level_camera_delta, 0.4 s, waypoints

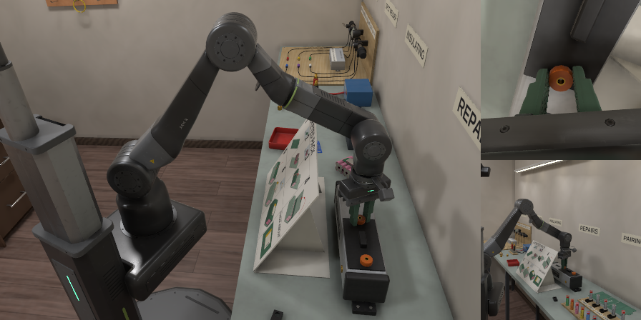R 259 672 708, 1 100 0, -96 0 -30, 26. Base. Camera 787, -4 56 83, 100 6 0

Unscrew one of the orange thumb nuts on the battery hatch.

R499500501499387501474 B500500500
